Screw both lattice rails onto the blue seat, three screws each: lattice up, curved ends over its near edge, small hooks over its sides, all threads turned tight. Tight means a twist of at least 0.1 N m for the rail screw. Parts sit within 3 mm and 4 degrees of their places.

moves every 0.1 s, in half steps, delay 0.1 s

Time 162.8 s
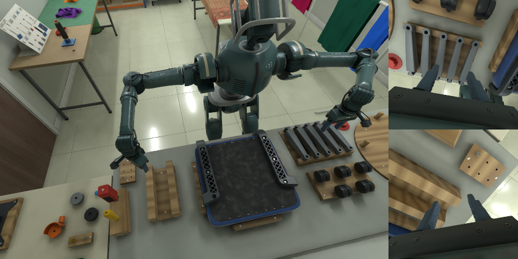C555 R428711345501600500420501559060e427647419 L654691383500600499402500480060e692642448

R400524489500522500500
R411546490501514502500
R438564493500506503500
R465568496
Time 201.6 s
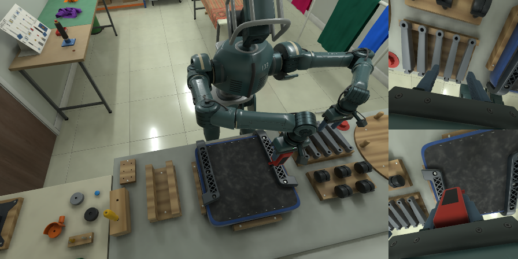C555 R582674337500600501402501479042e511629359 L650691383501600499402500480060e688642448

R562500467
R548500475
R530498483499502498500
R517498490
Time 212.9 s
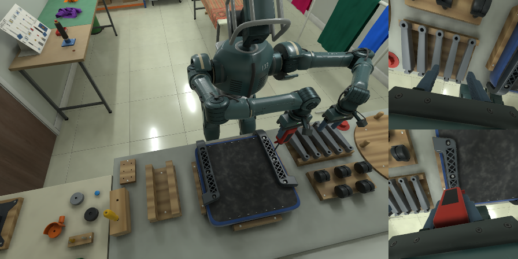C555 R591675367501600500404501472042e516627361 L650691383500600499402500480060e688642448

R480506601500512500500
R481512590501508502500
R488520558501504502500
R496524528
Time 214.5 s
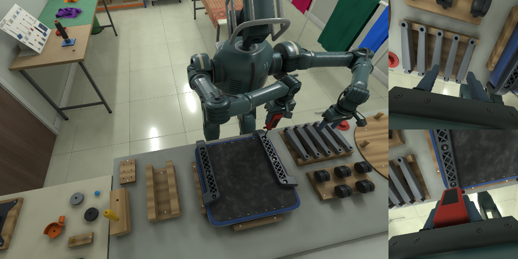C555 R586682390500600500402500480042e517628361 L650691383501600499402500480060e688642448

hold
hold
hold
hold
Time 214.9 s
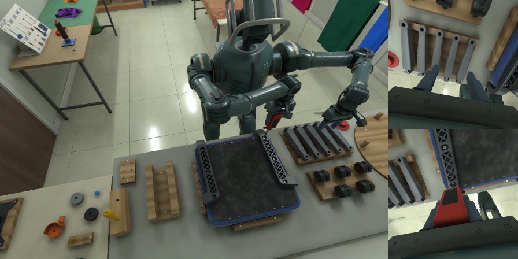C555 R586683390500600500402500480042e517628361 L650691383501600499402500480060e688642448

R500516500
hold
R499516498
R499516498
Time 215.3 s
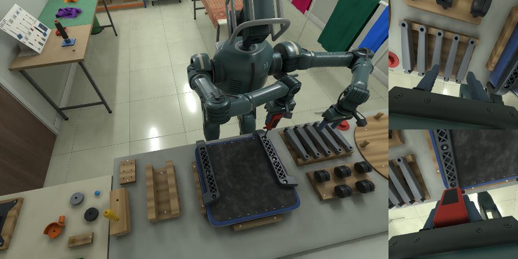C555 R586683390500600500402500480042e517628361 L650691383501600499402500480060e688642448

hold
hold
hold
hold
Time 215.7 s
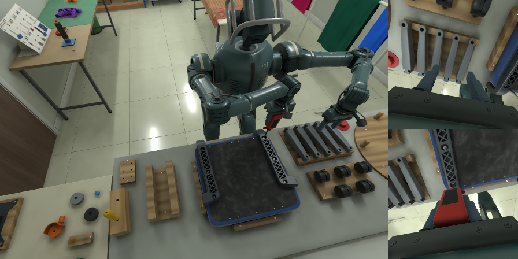C555 R586683390500600500402500480042e517628361 L650691383501600499402500480060e688642448

hold
R500514500
hold
R499516498
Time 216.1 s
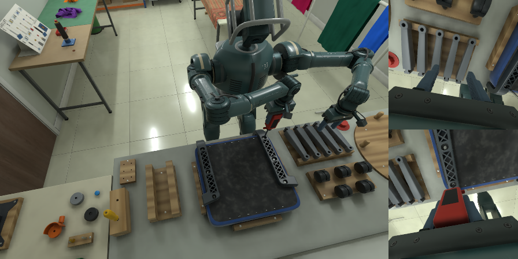C555 R586683390500600500402500479042e517628361 L650690383501600499402500480060e688642448

hold
hold
hold
hold
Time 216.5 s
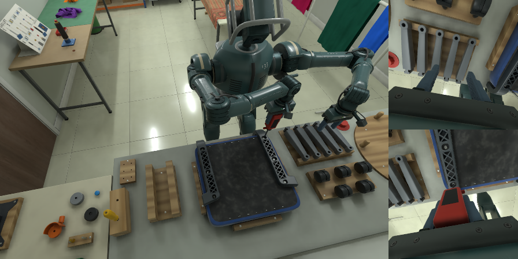C555 R586683390500600500403500478042e517628361 L650691383501600499402500480060e688642448

hold
hold
R499518498
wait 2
R499512498500498500500
R500504500500492500500
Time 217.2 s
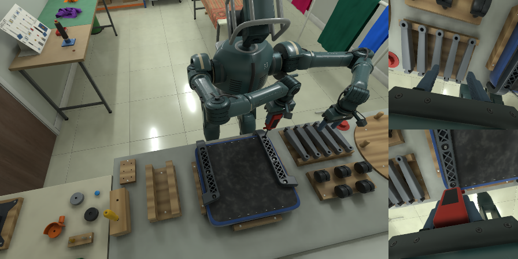C555 R586683390501600500403500478042e517628361 L650691383501600499402500480060e688642448

R500494500500486500500
R500482500500486500500
R499472498500492500500
R495470496
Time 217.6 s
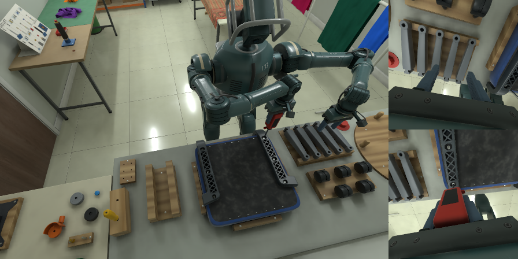C555 R586680390501600500405500470042e516627361 L650690383500600499402500480060e688642448

R479464488
R458460476
R433468462
R415484451e404502491
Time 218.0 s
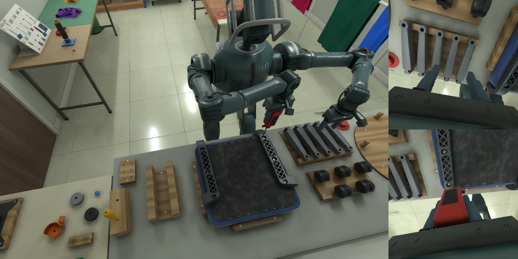C555 R577673385501600499405501470042e506625360 L650691383500600499402500480060e688642448

R408494445e396508496
R408498445e398514503
R407500447501502502500e398518510
R407498447e400520516
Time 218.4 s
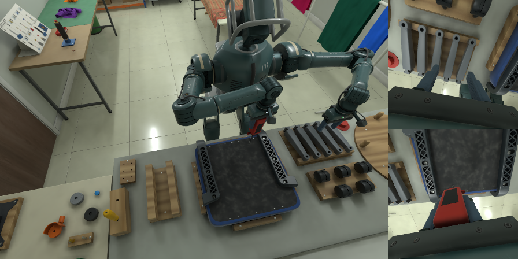C555 R557673373501600500405501470042e483628360 L650691383500600499402500480060e688642448

R407498447e405520522
R408498445498502501500e410518529
R408500445e416518534
R410498447500502500500e419518539
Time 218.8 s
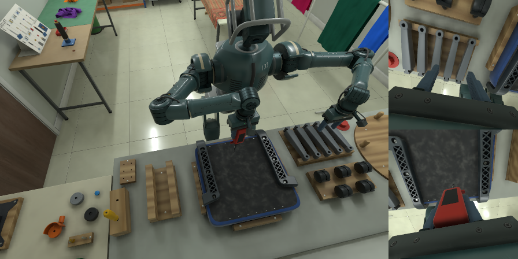C555 R539673362501600500404501471042e468631364 L650691383500600499402500480060e688642448

R408498445e426518541
R408498445
R407498447500502503500
R408498445
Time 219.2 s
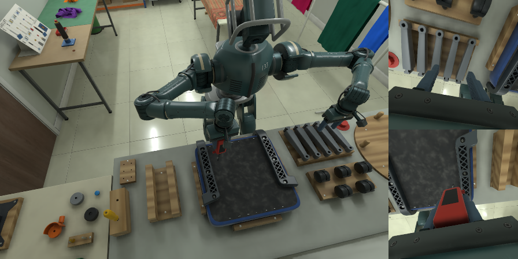C555 R519673350501600500404501472042e451636373 L650691383500600499402500480060e688642448

R410498447500502500500
R408498445
R408498445498502501500
R411498449498502501500
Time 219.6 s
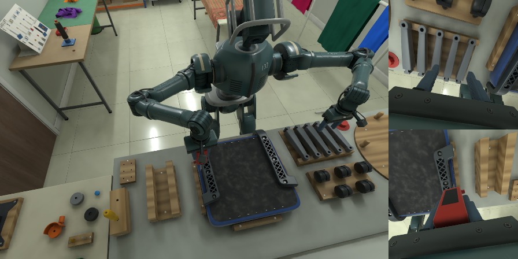C555 R499673338501600500404501473042e442639381 L650691383500600499402500480060e688642448

R417498451e484500519
R427498457e487494517
R441498464e495500506
R454498471498502501500e498504501
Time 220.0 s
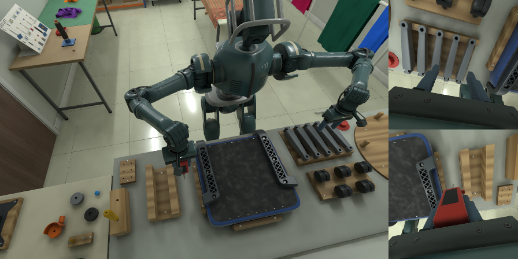C555 R482673328501600499403500474042e438640386 L650691383500600499402500480060e688642448

R471498481e500500500
R485496489
R494496495
hold
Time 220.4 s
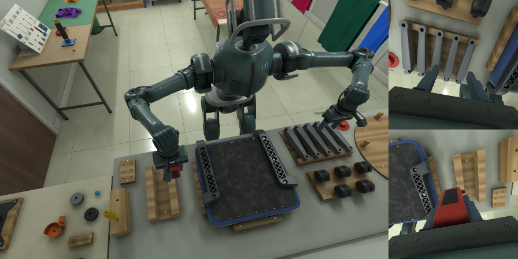C555 R476673324500600499403500475042e438640386 L650691383500600499402500480060e688642448

hold
R501498502
B500498500
B500494500
B500489500
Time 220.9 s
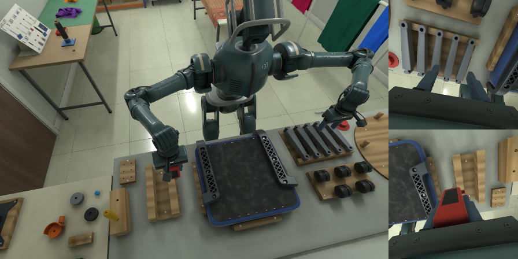C555 R475673324500600499403500475042e438640386 L650691383500600499402500480060e688642448

B500484500
B500481500
B500477500
B499474499
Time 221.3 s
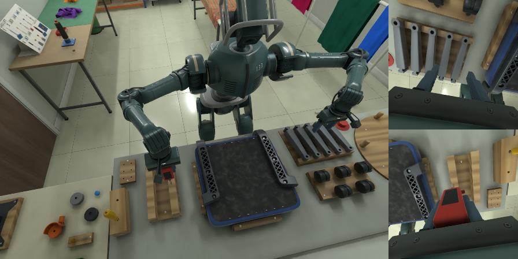C555 R467673323500600499403500475042e429640384 L642691381500600499402500480060e679642446

B499471499
B500469500
B500466500
B499464500
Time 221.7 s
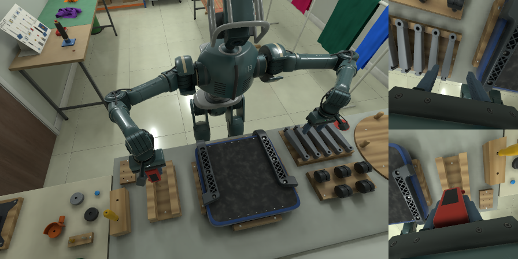C555 R455673321500600499403500475042e419640383 L630691379500600499402500480060e669642444

B499463499
B500463499
B500463500
B500463500
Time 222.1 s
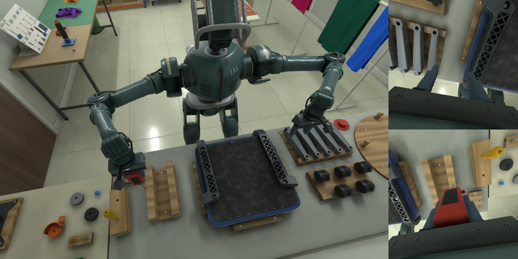C555 R439673318500600499403500475042e403640380 L614691376500600499402500480060e653642441

B499463500
B499465499
R500498500 B499467500
B500469500
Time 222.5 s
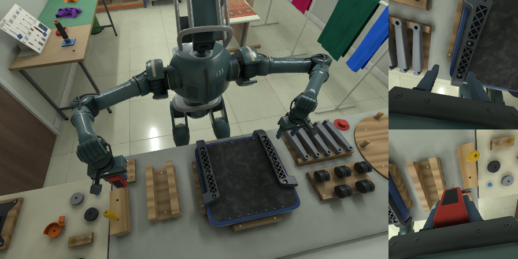C555 R421673315500600499403500475042e384640377 L596691373501600499402500480060e634642438

B500472500
B500475499
B500479499
B500482500
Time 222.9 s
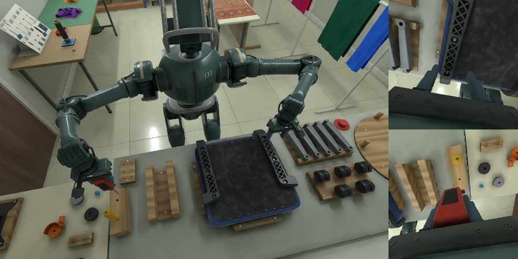C555 R410673313500600499403500475042e373640375 L585691371501600499402500480060e623642435

B500486500
B500491500
B500496500
hold
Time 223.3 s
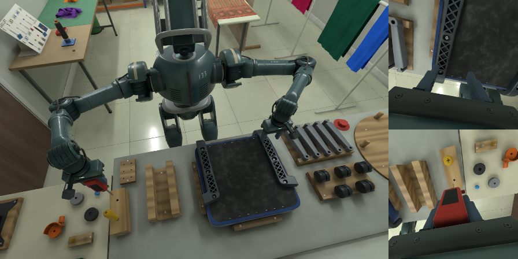C555 R406673312500600499403500475042e369640374 L581690370501600499402500480060e619642435

hold
hold
hold
R499508498
R497518500
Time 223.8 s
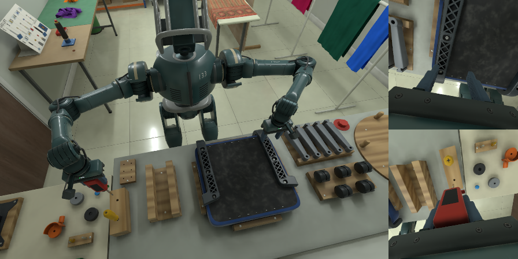C555 R406673312500600499403500475042e369640374 L581691370500600499402500480060e619642435

R494532499
R493542498502500499500
R496546498
R496542498
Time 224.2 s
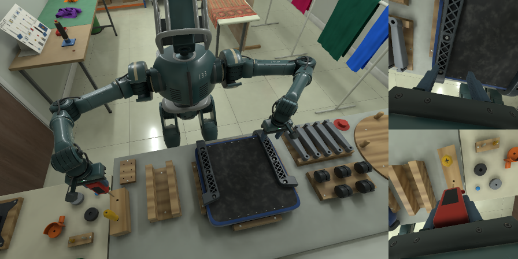C555 R405680312500600499403500475042e368642375 L581691370500600499402500480060e619642435

R497536500
R500532500
R501528502
R501526502
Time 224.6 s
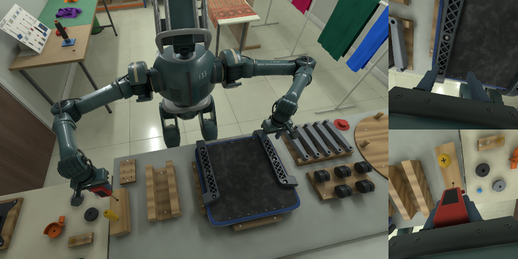C555 R405689311501600499403500475042e367645376 L581691370500600499402500480060e619642435

R500526500
R500528500
R500528500
R500526500
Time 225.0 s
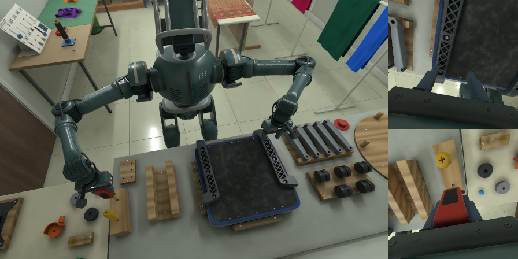C555 R405695311501600499403500475042e366647376 L581691370500600499402500480060e619642435

R501526502
R501526502
R500526500
R500524500
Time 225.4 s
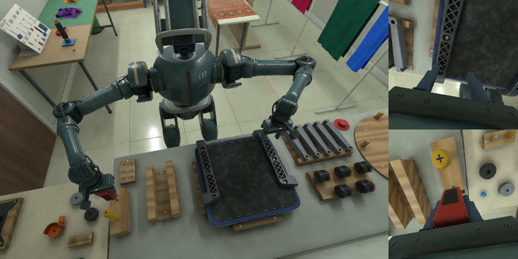C555 R405701311501600499403500475042e366648376 L581691370500600499402500480060e619642435

R500516500
R500510500
hold
hold
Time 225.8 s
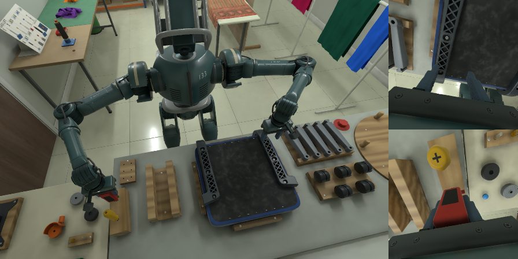C555 R405706311501600499403501475042e366650376 L581691370500600499402500480060e619642435

R501502502500500500524
hold
R498500501
hold
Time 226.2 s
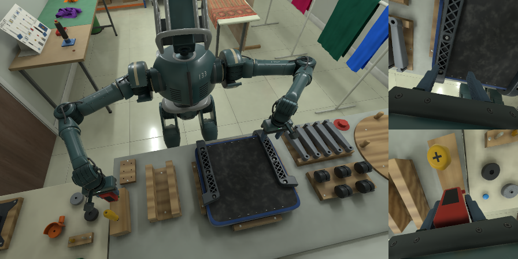C555 R405706312501600499403500475054e366650376 L581691370500600499402500480060e619642435

hold
hold
R500498500
R500490500
R500476500
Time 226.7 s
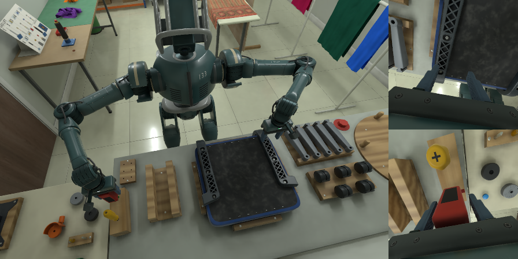C555 R405705312501600499403500475066e366649376 L581691370500600499402500480060e619642435

R500452500
R500430500
R502410499e505470496
R505400504
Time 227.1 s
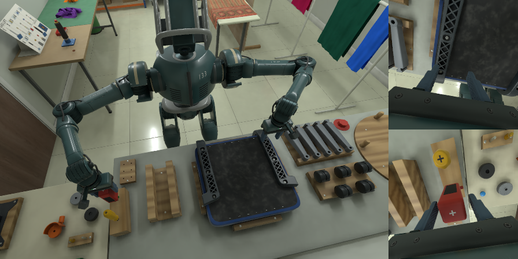C555 R405696311501600499403500475066e366647376 L581691370500600499402500480060e619642435

R522408524
R540430545
R552456558
R554478560
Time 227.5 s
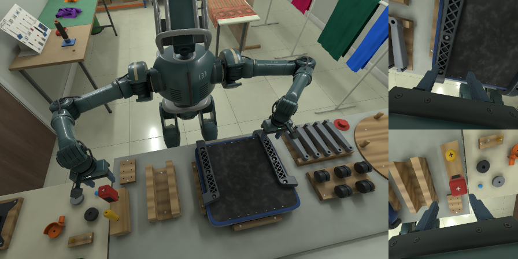C555 R409677316501600499403500475066e367642376 L581691370500600499402500480060e619642435

R546492553
R538496542
R526498528
R515498517
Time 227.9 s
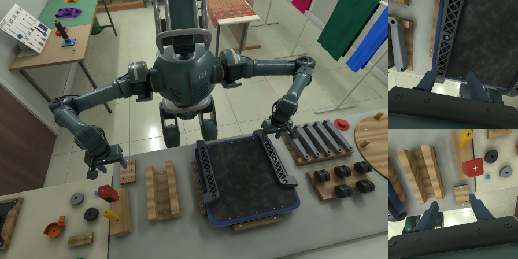C555 R419674328500600499403500475066e366641377 L581691370500600499402500480060e619642435

R508500507
hold
hold
R500500500
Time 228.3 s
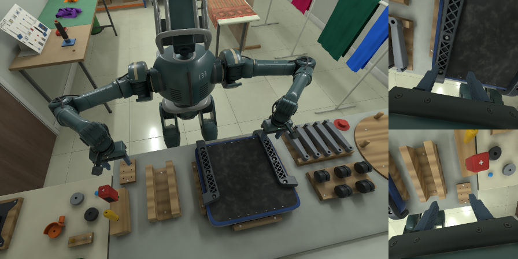C555 R422673330500600499403500475066e366641377 L581691370500600499402500480060e619642435

hold
hold
hold
hold
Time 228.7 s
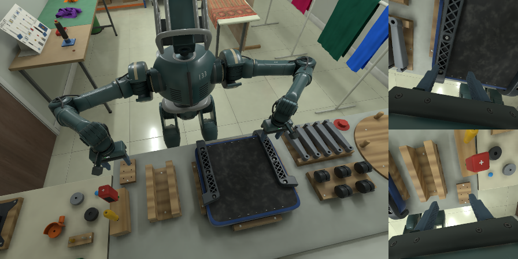C555 R422673330501600499403500475066e366641377 L581691370500600499402500480060e619642435

hold
hold
hold
hold
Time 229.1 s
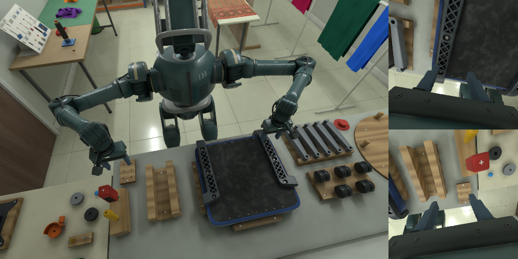C555 R422673330501600499403500475066e366641377 L581691370500600499402500480060e619642435

done
